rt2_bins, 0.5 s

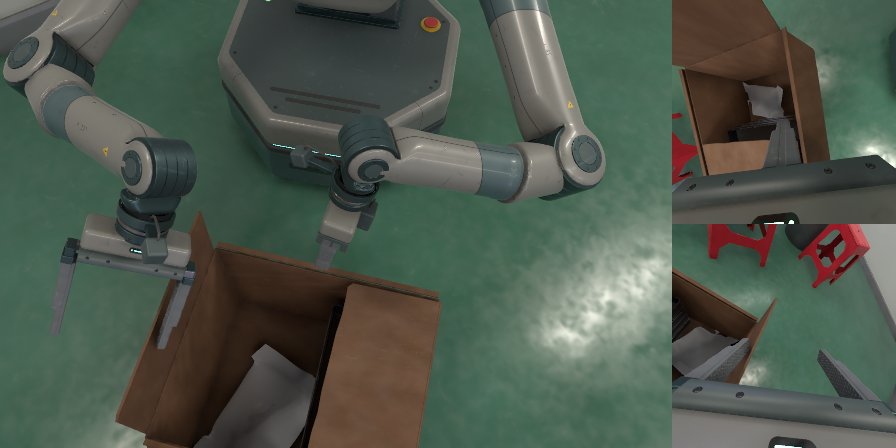R 817 -162 480, 64 -25 -73, 16 -88 45, 128. L 614 92 382, 26 -18 -95, -96 6 -27, 0. Camera 954 177 1231, -43 -8 -90, -20 98 1

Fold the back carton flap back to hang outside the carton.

0 122 55 81 169 127 133 0 163 129 126 167 111 107 254
